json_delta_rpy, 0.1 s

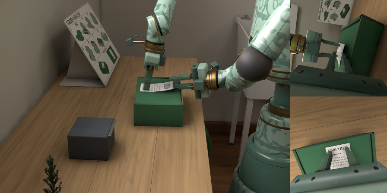R 486 -28 891, 17 0 -98, -1 -100 0, 42. L 394 -22 898, 94 -28 -18, -18 0 -98, 18. Base. Camera 483 1293 1391, 1 -92 -38, -100 -1 0

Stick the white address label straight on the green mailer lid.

{"left": {"position": {"x": -7.3, "y": 2.3, "z": 2.2}, "rotation": {"roll": 0.2, "pitch": 0.0, "yaw": 0.1}}}
